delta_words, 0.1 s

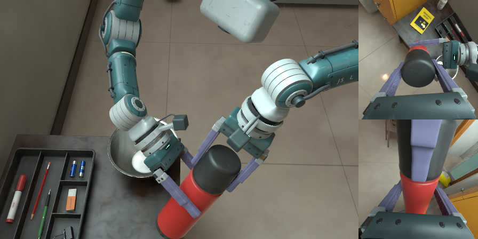R 57 637 276, 65 53 -55, -43 -34 -84, 73. L 77 565 297, -38 91 -16, -80 -24 56, 72. Camera 876, 1 80 60, 100 -2 0

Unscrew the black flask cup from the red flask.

R up 2 near 1 tipaway 0 close 13 L near 1 tipaway 0 close 12
